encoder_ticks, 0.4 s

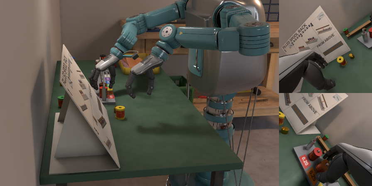R joints 83 5 -89 82 35 -68 68, 572 76 45, 7 2 -100, 95 30 7, 51, tips 15 14 124, 21 79 126, 4 80 125. L joints 89 82 -87 132 48 -71 73, 464 358 113, 0 0 -100, -96 -28 0, 51, tips 15 -14 124, 21 -80 125, 4 -80 125. Torso joints 232. Base. Camera 691 1512 535, -18 -92 -34, -98 18 3
2993,2107,1036,2985,2441,1269,2823,51,15,14,124,21,79,126,4,80,125,3066,2985,1059,3545,2589,1239,2882,51,15,-14,124,21,-80,125,4,-80,125,232,0,0,2048

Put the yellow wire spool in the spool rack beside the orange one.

3031,2124,1073,3027,2482,1220,2805,51,15,13,124,21,80,126,4,80,125,3066,2984,1059,3545,2589,1238,2882,51,15,-14,124,21,-80,125,4,-80,125,232,0,0,2048
